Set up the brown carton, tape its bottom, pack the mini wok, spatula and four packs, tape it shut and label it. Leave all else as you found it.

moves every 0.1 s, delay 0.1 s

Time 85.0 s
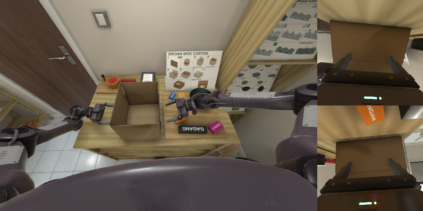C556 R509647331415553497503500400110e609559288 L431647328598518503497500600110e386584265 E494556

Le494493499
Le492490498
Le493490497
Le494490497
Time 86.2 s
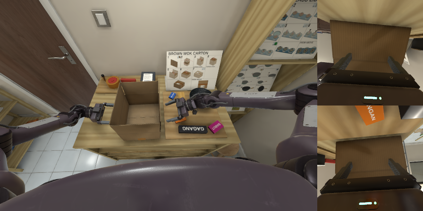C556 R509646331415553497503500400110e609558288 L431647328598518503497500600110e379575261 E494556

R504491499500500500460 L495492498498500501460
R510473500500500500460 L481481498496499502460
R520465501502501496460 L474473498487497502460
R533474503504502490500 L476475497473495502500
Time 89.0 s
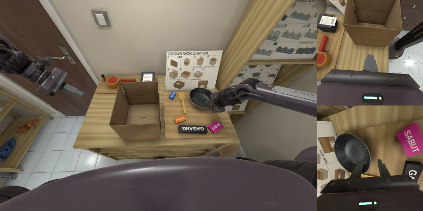C556 R580648344499593537503537407045e624550265 L405599328557582502504500400000e372534250 E494556

R500522507 L501499498
R500526509501499499500
R500526510
R499525509
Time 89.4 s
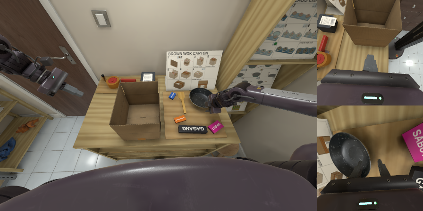C556 R580657347499593538505538407045e621551271 L406599328557582502504500400000e372534250 E494556

R499522508
R500513504
hold
hold
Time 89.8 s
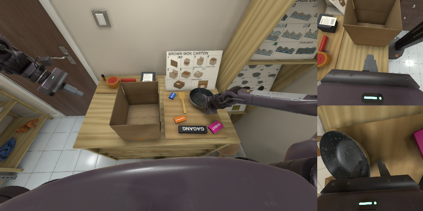C556 R580665350499593538505538408045e618554277 L406599327557582502504500400000e372534250 E494556

R501499499500500500460
R500499499500500500460
R500499500500500500460
hold
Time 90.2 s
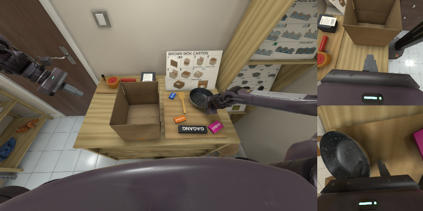C556 R580665350499593538505538408039e617554277 L406599327557582502504500400000e372534250 E494556

R500499499500500500468
hold
hold
hold
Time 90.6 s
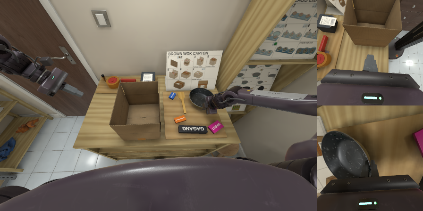C556 R580665351499592539504539408005e618554277 L406599327557582502504500400000e372534250 E494556

hold
hold
R501498497
R501480497
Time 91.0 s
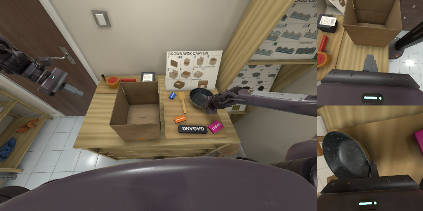C556 R580664351499592540504540408004e618554277 L406599328557582502504500400000e372534250 E494556

R500459497
R498447499
R498445495
R497446493
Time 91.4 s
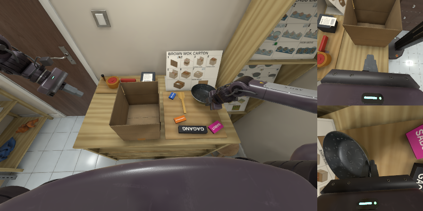C556 R579647349499593537505537407004e621550271 L406599327557582502504500400000e371534250 E494556

R496448492
R496448491
R497448491
R496448490e501491493
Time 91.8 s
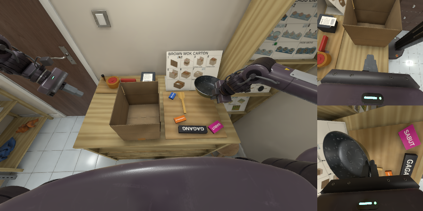C556 R578625346499593537505537407004e624547263 L406599327557582502504500400000e372534250 E494556

R493449490e500489498
R483454489
R472462487
R461476487
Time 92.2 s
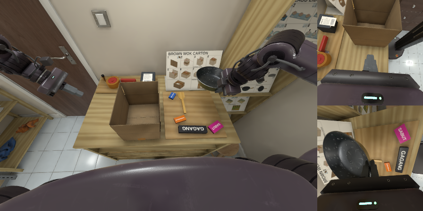C556 R572605341499593537504537407004e624543262 L406599327557582502504500400000e371534250 E494556

R452490488e485477528
R449496488e480469530
R450497488501499501500e473463529
R450498487e469463528
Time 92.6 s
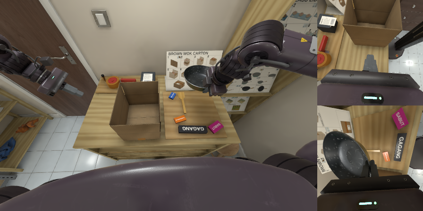C556 R552601336499593537505537407004e618533273 L406599327557582502504500400000e372534250 E494556

R451498487e464470531
R451498487e460471529
R451498487e454471526
R452498487e450477524
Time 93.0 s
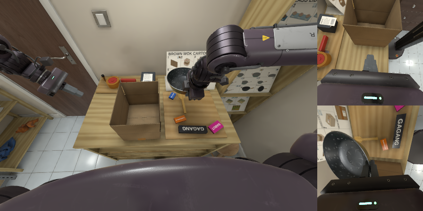C556 R530601330499593537505537407004e602518286 L406599327557582502504500400000e372534250 E494556

R451498488e450483522
R451498487e446480515
R452498487e446482510
R453498487e448491510
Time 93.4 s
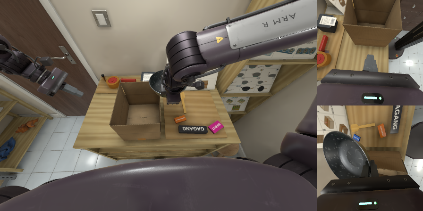C556 R508600325499593537505537407004e579508295 L406599327557582502504500400000e372534250 E494556

R453499488e449497509
R452499488e449499506
R452498488e450501502
R452498487e449497493
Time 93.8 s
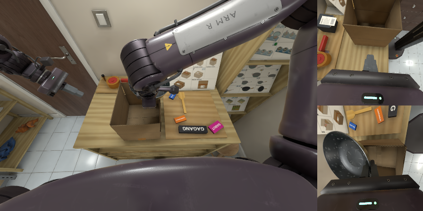C556 R486601320499593537505537407004e556505298 L406599327557582502504500400000e372534250 E494556

R456498487e452494487
R474498492e471496491
hold
hold
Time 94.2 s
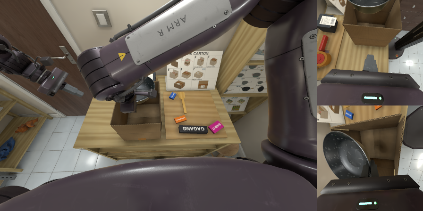C556 R471601316499593537505537407004e539503295 L406599327558582502504500400000e373534250 E494556

hold
hold
hold
R500516498496500499500
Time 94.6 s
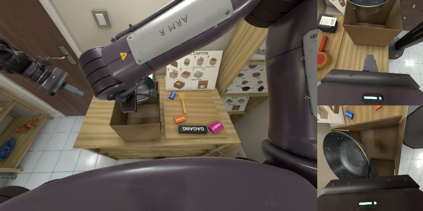C556 R471601316498593537505537407004e538503295 L406599327557582502504500400000e372534250 E494556

R501535498491500499500
R502542499490500500500
R502541499490501500500 L502499500
R502540498491500500500
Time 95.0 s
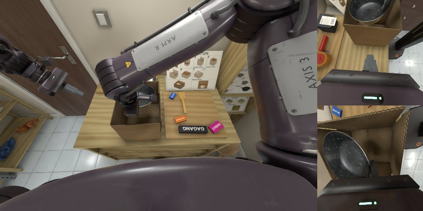C556 R471616316500597524505524403004e537511300 L406600328558582502504500400000e373534250 E494556

R502540497492500500500
R501540497494500500500
R501539498495500500500
R501539499
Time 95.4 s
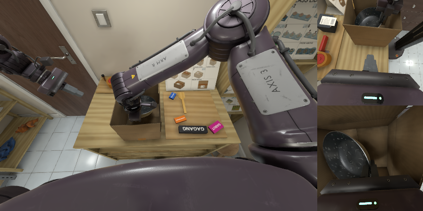C556 R471635315500599511505511401004e534523306 L406599327557582502504500400000e372534250 E494556

R501538500
R502530499
R502521499
R501517499e498520503
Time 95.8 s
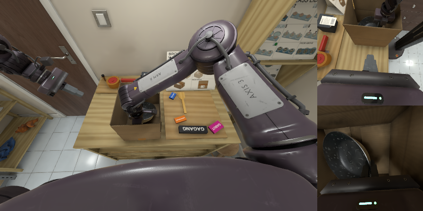C556 R471651315500600509505509401004e530534308 L406599327557582502504500400000e372534250 E494556

R501517499e501523504
R501518500e501521503
R501518500e500521502
R502520497498500500500e499523501
